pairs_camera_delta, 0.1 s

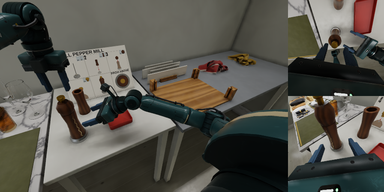R -225 83 530, -89 34 29, 4 -60 80, 78. L -298 -29 441, -1 80 59, 100 -5 8, 50. Base. Camera 510, 0 -80 -60

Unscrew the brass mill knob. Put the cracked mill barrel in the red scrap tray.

R: position x=-9 y=+11 z=-2 rotation rx=+0.0 ry=-0.3 rz=+0.4 grip=-14 | L: position x=-1 y=+12 z=+4 grip=-12 | base forward=+0 left=+0 turn_left=+0.0
